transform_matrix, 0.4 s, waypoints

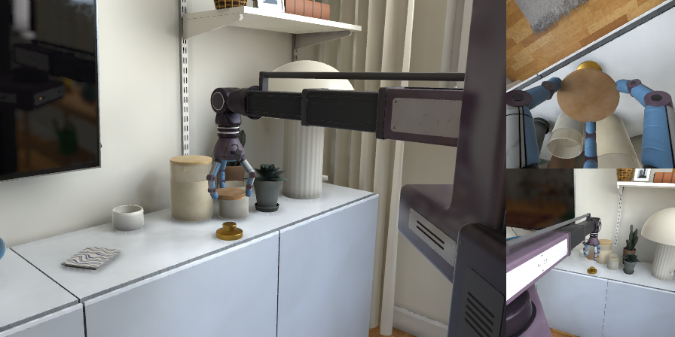R 609 523 131, 0 0 -100, 21 98 0, 87, tips 0 -55 146, 42 25 146, -42 25 146. Camera -589 493 441, 98 -3 -20, -3 -100 1
matrix: -0.978 0.207 -0.004 0.609 0.207 0.978 -0.002 0.523 0.003 -0.003 -1.000 0.131; gripper: 0.087; thumb: 0.000 -0.055 0.146; index: 0.042 0.025 0.146; middle: -0.042 0.025 0.146

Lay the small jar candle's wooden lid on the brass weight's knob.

matrix: -0.978 0.207 -0.004 0.609 0.207 0.978 -0.002 0.523 0.003 -0.003 -1.000 0.084; gripper: 0.072; thumb: 0.000 -0.036 0.145; index: 0.020 0.013 0.141; middle: -0.019 0.011 0.141
